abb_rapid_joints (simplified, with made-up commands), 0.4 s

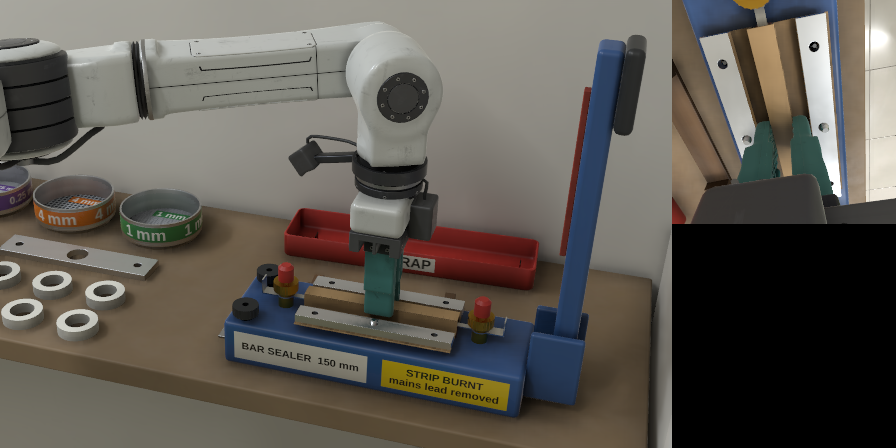R joints 4 81 83 71 -80 -93 26, 755 -390 80, 0 0 -100, -98 18 0, 15. Torso joints 303. Camera -92 -416 618, 88 8 -48, 10 -99 3
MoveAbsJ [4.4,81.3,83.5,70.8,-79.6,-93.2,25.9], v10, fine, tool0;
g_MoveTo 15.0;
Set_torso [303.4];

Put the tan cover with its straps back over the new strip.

MoveAbsJ [4.5,80.8,83.7,70.7,-79.1,-92.8,26.0], v20, fine, tool0;
g_MoveTo 0.0;
